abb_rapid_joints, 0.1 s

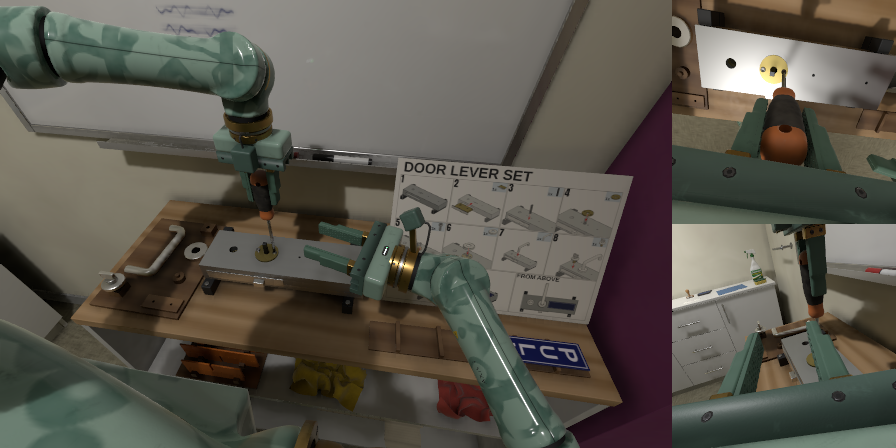R joints 15 43 -10 123 133 -57 -49, 436 -129 223, 25 97 -1, 97 -25 3, 44. L joints 125 5 -110 79 145 -94 91, 517 -13 237, 0 0 -100, -8 -100 0, 33. Torso joints 252. Base. Camera 105 -202 584, 72 10 -69, 15 -99 1
T_ROB_R: MoveAbsJ [15.2,43.4,-9.7,122.9,132.8,-57.0,-48.6], vmax, fine, tool0;
T_ROB_R: g_MoveTo 43.5;
T_ROB_L: MoveAbsJ [125.3,4.8,-109.5,78.8,145.4,-94.5,91.1], vmax, fine, tool0;
T_ROB_L: g_MoveTo 32.5;
Set_torso [252.1];
Set_base [0.0,0.0,0.0];

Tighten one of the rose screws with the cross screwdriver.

T_ROB_R: MoveAbsJ [15.1,43.4,-9.7,122.9,132.7,-56.9,-48.6], vmax, fine, tool0;
T_ROB_L: MoveAbsJ [120.6,6.1,-103.0,78.3,142.5,-100.9,69.0], vmax, fine, tool0;
T_ROB_L: g_MoveTo 0.0;
